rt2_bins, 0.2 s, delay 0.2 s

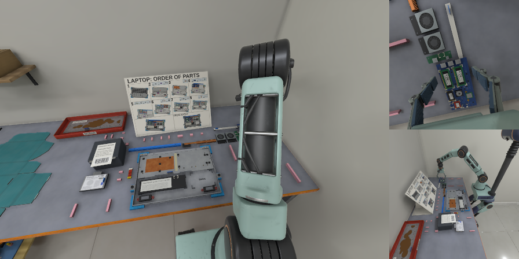R 550 -247 845, 0 -1 -100, 100 0 0, 101. Base. Camera 1 123 1384, 71 -10 -69, -14 -99 0

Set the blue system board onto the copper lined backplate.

0 128 128 122 128 126 126 68 128 128 128
